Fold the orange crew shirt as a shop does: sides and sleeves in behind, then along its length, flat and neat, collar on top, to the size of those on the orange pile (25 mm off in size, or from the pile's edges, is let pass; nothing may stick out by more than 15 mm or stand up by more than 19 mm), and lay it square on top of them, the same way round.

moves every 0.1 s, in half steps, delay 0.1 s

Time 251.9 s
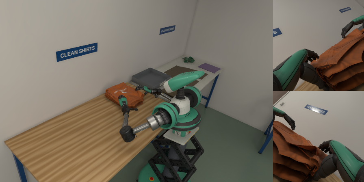C531 R541778699422562505438421502087t514493624i521593625m504596625r488596621l473594607e664779655 L502776652480562576515579440092t514512623i521407626m504403626r487403622l472406607e514754516

Ri500488500m500488500r500488500l500492501 Lt501499501i500510500m500512500r500512500
Rt501500500i500489500m500488500r500488500l500495500 Li500512500m500512500r500512500l500506500
Rt501506501i500501500m500501500r500495500l500499500 Lt502500500i500505500m500506500r500506500l500505500
Rt502520502i500496500m500499500r500497500l500498500 Li500504500m500505500r500505500
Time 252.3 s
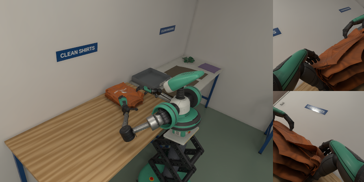C531 R541778699422562505438421502074t514492624i521580626m504582625r488581621l473583609e664779655 L502776653480562576515578440078t513512623i521420626m504418626r487418622l473417609e514754517

Rt502533501i500489499m500495499l500498500 Lt501492502m500501500r500506500l500505500
Rt503536499i500485498m500491499r500498500 Lt501488503i500503500m500502500
Rt504530496i500487497m500491498r500496500l500496500 Lt502475504i500509499m500504499r500504500l500503500
Rt505525495i500487497m500492498r500494500l500494500 Lt504464502i500515497m500508498r500503500l500502500
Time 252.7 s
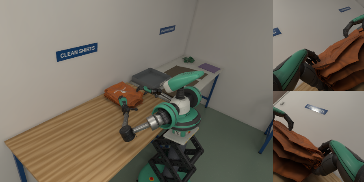C531 R541778699422562505438422502048t511514626i521575625m504578625r488579621l473581609e664779655 L502776653480562576515578440071t511507624i521423625m504421626r487424622l473422609e514754517

Rt505527493i500481496m500487498r500492500l500492500 Lt505464500i500515497m500508498l500502500
Rt505525494i500480497m501486499r500488500l500489500 Lt506469498i500513497m500506499r500503500l500503500
Rm501487499r500489500l500490500 Lm500505499r500503500
Rt506526494i499481496m500488498r500491500l500493500 Li499514497m500506499r500503500l500502500
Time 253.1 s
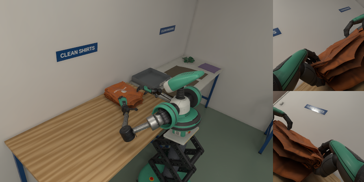C531 R541778700421561505439421502042t510515624i521571625m504572625r487570622l473570609e664779655 L501776652479562576515578440053t508495625i521427625m504426624r487426622l472425609e514754516

Rt507519496i499487497m500490498r500492500l500493500 Lt508473498r500503500l500502500
Rt509512498i499491498m500494499r500494500l500494500 Lt507476497i500516497m501508499r500505500l500503500
Rt510509499i500493499m500495500r500495500l500495500 L507516504t507473494i500525496m501518498r500509500l500507500
Rt511507500i500495500r500496500l500496500 Lt506482496i500521498m501516499r500513499l500512500
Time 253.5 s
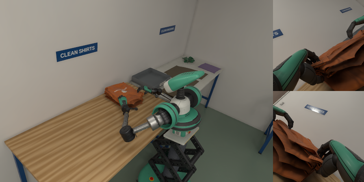C531 R541778699421561505439421502027t504520623i521562624m504563624r488559622l472561609e664779655 L501774652478560577515580441041t510484625i520428625m504427625r487429622l472428609e514754516

Rt512507500i500496500m500497500 Lt506489498i500518498r500514499l500512500
Rt511507501r500498500l500498500 Lt507494499i500512498m500509499r501503499l500511500
Rt511506501r500498500 Lt508494500i500508499r501502500l500507500
Rt511505501i500497500l500499500 Lt508495500m500505500l500505500
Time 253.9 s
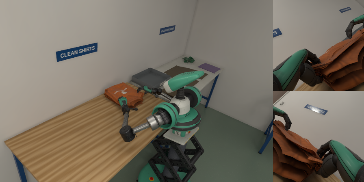C531 R541778700422562506438421502028t504518623i521561625m504562625r487556622l472558609e664779656 L501775652479561576515579441028t507483624i521440626m504439625r487440622l472443609e514755516

Rm500497500l500499500 Lm500505499r500501500l501503500
Rr500499499l500499500 Lm500505499r500501500l501503500
Rr500498500l500498500 Lt507494500
Rm500497499r500498500 Li500506499
Lt507494500
hold
Lm500505499l500501500
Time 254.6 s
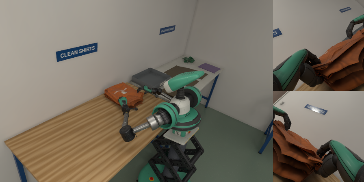C531 R541778700422562506438421502029t506518624i521561626m504562626r487553622l472555609e664779656 L501775653479561576515579440030t508485624i521441627m504440626r488441622l473448609e514754516

hold
R496504493e508492510
Re523470531 Li500507498
R493502494e531452547
Re529448549
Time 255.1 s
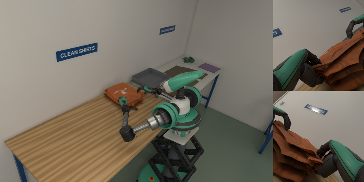C531 R541778700422562506438421502029t506518624i521561626m504562626r487553622l472555609e666776659 L501775652479561576515579440030t508486624i522441627m503440627r488441622l473449609e514754516

R495504495e522452541
Re516458533
Re509462527
Re507468522
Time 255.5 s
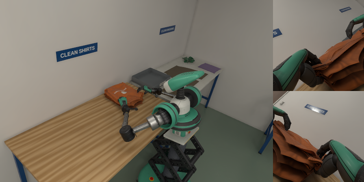C531 R541778700422562506438422502029t506517624i521560626m504561626r487553622l472555609e671766668 L501775652479561576515579440030t508486624i522441627m503440627r488441622l473449609e514754516

Re503472519
Re502474517
Re502476517
Re500478515
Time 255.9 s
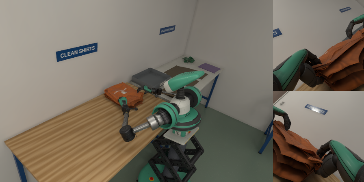C531 R541778700422562505438422502029t506517624i521560626m504561626r487553622l472555609e673759672 L501775652479562576515579440030t508486624i522441627m503440627r488441622l473449609e514754516

R495504495e498480514
Re499480512
Re497480512
Re496478514
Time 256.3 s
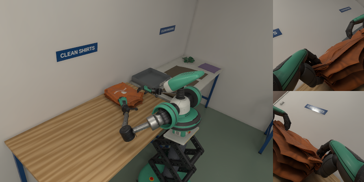C531 R542778700422562505438422502029t507517624i521560626m504561626r487553622l472555609e673754675 L501775652479562576515579440031t508486624i522441627m503440627r488441622l473449609e514754516

R493502494e496478514
Re495478513
Re495476513
Re493474513
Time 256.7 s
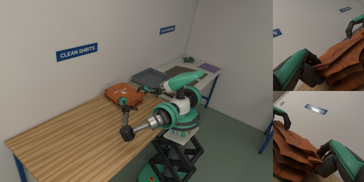C531 R542778700422562505438422502029t507517624i521560626m504561626r487553622l472555609e673749678 L501775652479562576515579440031t508486624i522441627m503440627r488441622l473449609e514754516

Re493480511
hold
hold
hold
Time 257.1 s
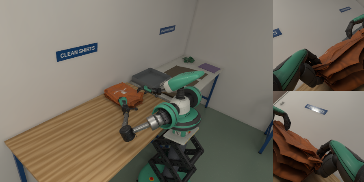C531 R542778699422562505438422502029t507517624i521560626m504561626r487553622l472555609e672744680 L501775652479562576515579440031t508486624i522441627m503440627r488441622l473449609e514754516

R497502497t508506501 L503508503t507493501i499506499
Rt508499502i500507502m500507502r499511503l498510502 Lt507500502i500496501m500495501r499491502l496490503
R496504499t506487502i500526503m500525503r499529504l497526502 L502508501t506511502i500473502m500477502r499476504l495470502
R498504499t505475499i500535500m500539500r500543501l499540496 L502508501t505523499i500462499m500457498r500462501l499453494
R500504500t505477498i500535496m500531499r501540497l500533493 L500506500t505523498i499461495m501464497r501463497l501464493
R502506501t507477496m500518498l500520493 L500504500t507521496i499478495m501480497l503478492
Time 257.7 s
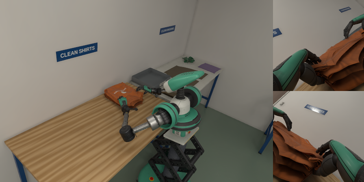C531 R541777700422562505438421502062t508507626i521584629m504585629r486581626l469582611e672744680 L501776652479562576515579440064t509495625i522415629m503417629r487417626l468419611e514754516

R503500503t508484496m500509498r501511497l502510495 L497500497t505512497m500492498l503490495
Rt503495499l502506497 L497498495t502503499i500498499m500496499r500497499
R503500503t500502501m500503499 Lt500499501l501497498
R501500502r500501500 L499500498t499497501
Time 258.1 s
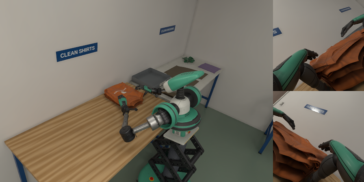C531 R542778700422562504438422503096t517483621i521604625m504605626r488606622l471603603e672744680 L501776652480562576515579440096t516515622i521394624m504395625r488394622l472396603e514754516

R503500505 L499500498
L497500497
R503500503 L497498495
hold
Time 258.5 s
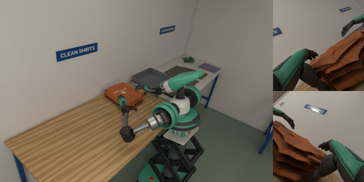C531 R542778701422562504438422503096t515487623i521604625m504606625r488607622l472603603e672744680 L500776651480562576515579440096t515512623i521394624m504394625r488394621l472396602e514754515

R503500503 L499500498
L499500498
R503500503 L499500498
R501498502 L499500498
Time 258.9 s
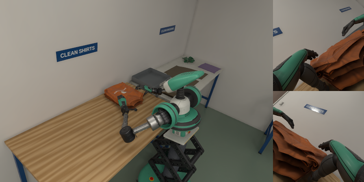C531 R543778701422562504438422503096t515487623i521604625m504606625r488607622l472603603e673743680 L500776651480562576515579440096t515512623i521394624m504394625r488394621l472396602e515754515

L499500498
hold
hold
hold
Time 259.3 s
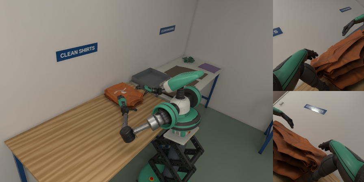C531 R543778702422562504438422503096t515487623i521604625m504606625r488607622l472603603e673743680 L500776650480562576515579440096t515512623i521394624m504394625r488394621l472396602e515754514

hold
hold
L502500499
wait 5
R512498511 L490498489
R519496522 L483496479
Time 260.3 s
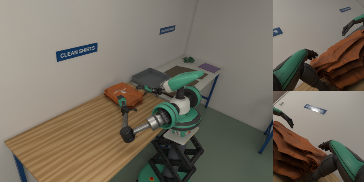C531 R543778702422562504438422503096t515487623i521604625m504606625r488607622l472603603e673743680 L500776650480562576515579440096t515512623i521394624m504394625r488394621l472396602e515754514

R524492527 L478492472
R521490524 L482490475
R514488516 L486486484
R508484508 L492484492
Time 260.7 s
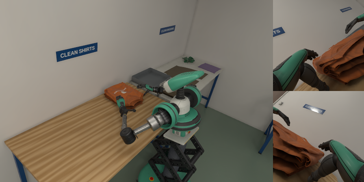C531 R547777706422562504438422503096t515488623i521604625m504606625r488607622l472603603e674740681 L496775645480562576515579440096t515512623i521394624m504394625r488394621l472396602e516754510

R504478501 L497476495
R504472501 L499470496
R506462502 L500464494
R506454500 L500456494
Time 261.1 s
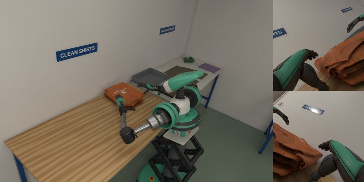C531 R548773707422562504438422503096t515488623i521604625m504606625r488607622l472603603e676737681 L495771644480562576515579440096t515512623i521394624m504394625r488394621l472396602e514750508

R507448498 L502448494
R507444498 L502442494
R507438498 L503438495
R507436496 L503436495
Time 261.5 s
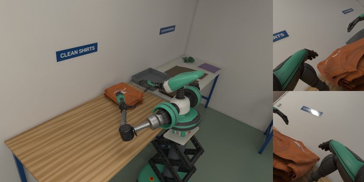C531 R549763707422562504438422503096t515488623i521604625m504606625r488607622l472603603e679733681 L495761643480562576515579440096t515512623i521394624m504394625r488394621l472396602e512742507

R505436495 L505434495e489450493
R505438495 L505436495501500498500e492450492
R505440495 L503440495
R505442495 L503444495
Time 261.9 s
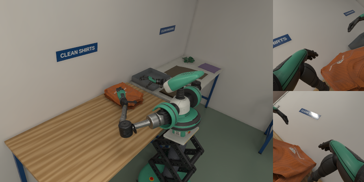C531 R550751707422562505438422503096t515488623i521604625m504606625r488607622l472603603e681727680 L496748642480562576515578440096t515512623i521394624m504394625r488393621l472396602e510732505

R505446495 L505448495
R505452497 L505450497502500501500
R503470497 L502468499
hold
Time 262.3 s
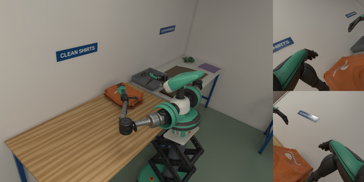C531 R551740706422562505438422503096t515488623i521604625m504606625r488607622l472603603e683723680 L497738641480562576515578440096t515512623i521394624m504394625r488393621l472396602e509726504

R500498500
hold
L500498500
hold
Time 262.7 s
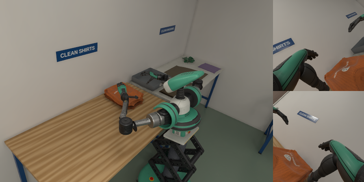C531 R551738706422562505438422503096t515488623i521604625m504606625r488607622l472603603e684722680 L497736641480562576515579440096t515512623i521394624m504394625r488393621l472396602e509725504

hold
hold
R499500498
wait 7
R499496502
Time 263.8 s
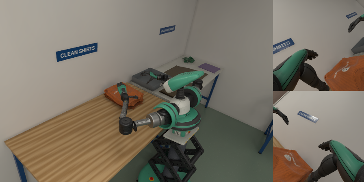C531 R551738706422562505438422503096t515488623i521604625m504606625r488607622l472603603e683723680 L497736641480562576515579440096t515512623i521394624m504394625r488393621l472396602e509725504

R497486505501504502500
R488468513502510507500
R480446522502516509500
R475428531499524510500
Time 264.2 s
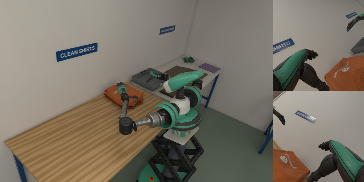C531 R550734708420560509440420505096t515488623i521604625m504606625r488607622l472603603e683723680 L497736641480562576515579440096t515512623i521394624m504394625r488393621l472396602e509725504

R473410534497528510500
R475406533494532507500e470496513
R480402528491532502500e463502515
R488416513486528492500e461506515
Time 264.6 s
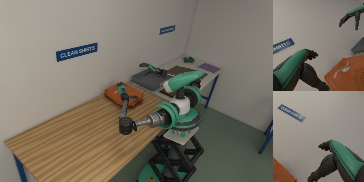C531 R544716715420556523447417518096t515488623i521604625m504606625r488607622l472603603e678721682 L497736641480562576515579440096t515512623i521394624m504394625r488393621l472396602e509725504

R493436502484522483500e459502514
R498490501479520470500e460504512
R504546501479516455500e462510511
R512574495477510444500e460514510
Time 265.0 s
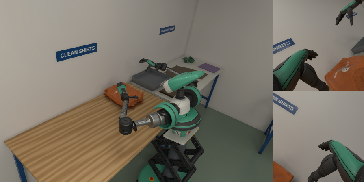C531 R543709717434570527440429537096t515488623i521604625m504606625r488607622l472603603e670722685 L497736641480562576515579440096t515512623i521394624m504394625r488393621l472396602e509725504

R520578480478502443500e461512508
R526574465478496443500e463512507
R532562457481488446500e466510506
R533552451482482450500e468512504
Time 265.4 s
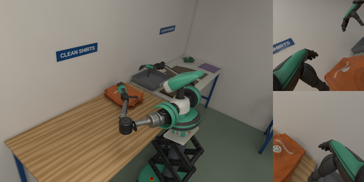C531 R549725712467593515419464546096t515488623i521604625m504606625r488607622l472603603e663725687 L497736641480562576515579440096t515512623i521394624m504394625r488393621l472396602e509725504

R535540453482480456500e472510503
R531530459484482465500e477508502
R525522467489486472500e481506501
R516512477492490481500e485504500
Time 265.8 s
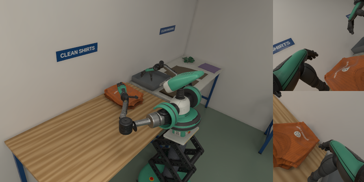C531 R557734703494600502407493537096t515488623i521604625m504606625r488607622l472603603e657727687 L497736641480562576515579440096t515512623i521394624m504394625r488393621l472396602e509725504

R509506488496494491500
hold
hold
hold
hold
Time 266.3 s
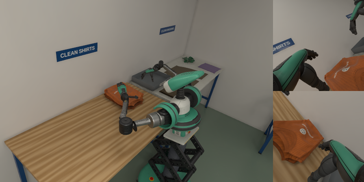C531 R559735700500600500406500533096t515488623i521604625m504606625r488607622l472603603e655727687 L497736641480562576515579440096t515512623i521394624m504394625r488393621l472396602e509725504

L502498499494498498500
L504496499486496496500
L507494498483494495500
L509494498481494493500
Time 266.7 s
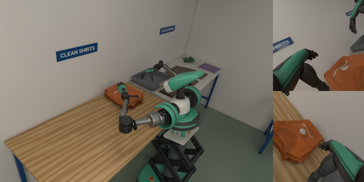C531 R559735700500600500406500533096t515488623i521604625m504606625r488607622l472603603e655727687 L498736641480566572517575436096t515512623i521394624m504394625r488393621l472396602e509723504

L509496498479492493500
L509494498477492492500
L509494496473492491500e498454516
L511494497471492491500e498450522
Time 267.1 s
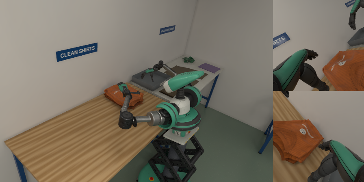C531 R559735700500600500406500533096t515488623i521604625m504606625r488607622l472603603e655727687 L499736640480577560525563427096t515512623i521394624m504394625r488393621l472396602e508715506

L511494497470490490500e497452528
Re500502500 L513494499468490488500e498456532
L511494499469490486500e500458533
L511494497469490486500
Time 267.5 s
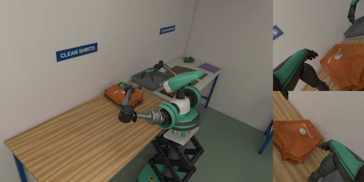C531 R559735700500600500406500533096t515488623i521604625m504606625r488607622l472603603e655727687 L501735639483590541534544417096t515512623i521394624m504394625r488393621l472396602e508706512

L511496497471490486500
L511496499471490486500
L509496498474492487500
L509496498476492488500
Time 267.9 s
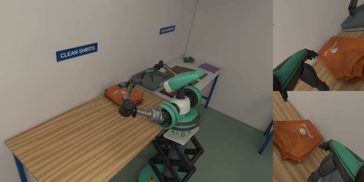C531 R559735700500600500406500533096t515488623i521604625m504606625r488607622l472603603e655727687 L504735637490597520544522413096t515512623i521394624m504394625r488393621l472396602e508699519

L507496498478492490500
L507496498480494491500
L504498499484494492500
L504500499486494492500
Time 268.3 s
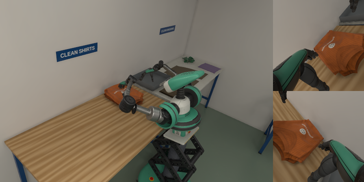C531 R559735700500600500406500533096t515488623i521604625m504606625r488607622l472603603e655727687 L505735636497600505549506413096t515512623i521394624m504394625r488393621l472396602e508695525

hold
L502498499497500497500
hold
hold
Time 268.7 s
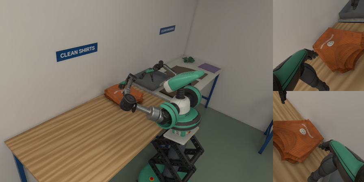C531 R559735700500600500406500533096t515488623i521604625m504606625r488607622l472603603e655727687 L506735636500600500551500414096t515512623i521394624m504394625r488393621l472396602e509694528

L500500500
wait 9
R503506488501500502500t500503501i500498501m500498500r500497500l500497501 L509506498503500503500t500492501i500508501m500503500r500503500l500502501
R505512474502500507500t500508502i500492501m500492500r500491500l500493504 L518514494507500506500t500486501i500513501m500509500r500509500l500506503e502498484
R507518467504500509500t500511501i500489500m500488500r500489500l500490505 L523518491511500507500t500484501i500515501m500512500r500512500l500508504
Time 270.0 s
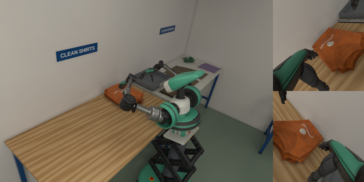C531 R559735700499600500406499533096t515488623i521604625m504606625r488606622l472602604e656727687 L506735636500600501551501414096t515510623i521397624m504394625r488394621l472396602e509694528

R507520467505500512500t500512501i500489500m500488500r500489500l500495502 L525518492511498505500t500493500i500506500m500512500r500512500
R505522466505500512500t500510500i500497500m500490500r500490500l500496501 L524520494511500505500t500497500i500502500m500501500r500509500l500507503
R503526466505500512500t500503500i500496500m500495500r500496500l500497501 L526526494513500507500t500489500i500506500m500502500l500506503
R501530463503500513500t500503500m500497500r500497500 L526530494513500507500t500498500i500503500m500503500
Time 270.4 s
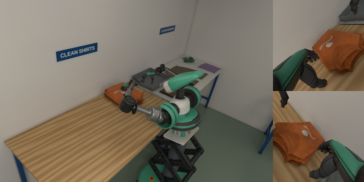C531 R559739693492600504406491533074t515502625i521591626m504591625r488592622l472593608e663730686 L511739635495600508551510415074t515497624i521409625m504407625r488409621l472405607e509695524

R500532461505500514500t500503500i500499500m500499500 L526534494513500507500m500505500
R498536460504500516500t500514500i500495501m500496500 L526536494513500507500t500501500i500500501m500501500
R496540460506500516500t500499500i499500500m500499500 L526538496514500510500t500502500i500499500m500503500
R494544461506500516500t500507500i500494500m500497500 L523542498516500510500m500502500
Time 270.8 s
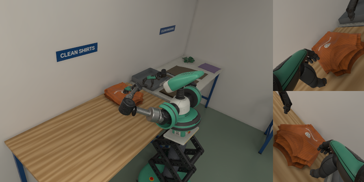C531 R559746686482598507407481533065t515508625i521588626m504588625r488589622l472590609e670731684 L516746634490598518550520416067t515493624i521412625m504410625r488411621l472409609e508698522

R491546463506500516500t500494499i500502499m500501500 L523544500516500510500e494520500
R489548464504500516500 L520546503514500508500
R488550466504500516500m500502500 L517546505513500507500
R487550470504500516500i500501500 L515548506513500507500
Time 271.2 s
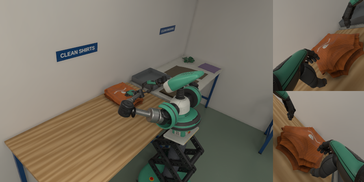C531 R557755678471595511410469532065t515507624i521587625m504587625r488589622l472590609e675733682 L520754635483594528548533419068t515495624i521412625m504412625r488411621l472409609e507703522

R486548474507500514500 L511546507513500507500
R483546477505500514500 L508544508513498507500
R479544478505500514500 L506542510511498507500e494526521
R480542482505500512500 L503540511511500507500
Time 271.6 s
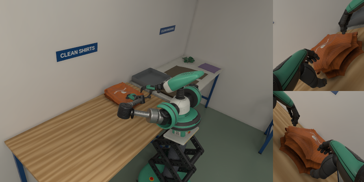C531 R554764672461591514414459530068t515505624i521588625m504588625r488589622l472590609e676738681 L522763637478590537546543422068t515495624i521412625m504412625r488411621l472409609e505710525

R479540486505500512500e489530495 L499538512509500506500
R482538491504500509500 L497536510507500504500
R486536496 L498534508503500503500
R492536500501500502500 L497532505
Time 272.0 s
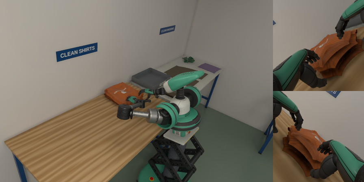C531 R550773669454587516418451529068t515505624i521588625m504588625r488589622l472590609e674745679 L523771639475587542545549425068t515495624i521412625m504412625r488411621l472409609e504715528

R495536503 L497530503
R498522501 L498518501
L500506500
R500500500
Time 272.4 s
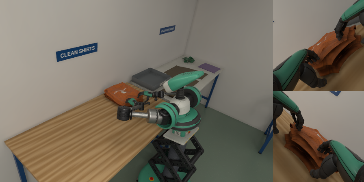C531 R548779669453587517418450528068t515505624i521588625m504588625r488589622l472590609e673748678 L522777640474587543544550426068t515495624i521412625m504412625r488411621l472409609e504719530

hold
hold
R500500500 L500502500
R500502500
R500504500 L500504500
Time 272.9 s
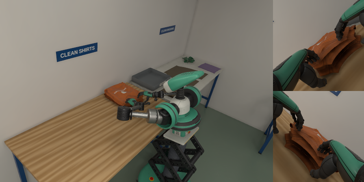C531 R548779669453587517418450528068t515505624i521588625m504588625r488589622l472590609e673748678 L522777640474587543544550426068t515495624i521412625m504412625r488411621l472409609e504719530

R500504500 L500504500
R500504500 L500506500
R500504500
L500502500
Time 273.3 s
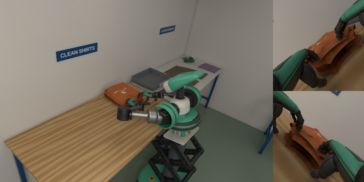C531 R548780670453587517418450528068t515505624i521588625m504588625r488589622l472590609e673749678 L522778640474587543544550426068t515495624i521412625m504412625r488411621l472409609e504720530

hold
hold
R500502500 L501502498
Le501496502
R504502499 L504502499
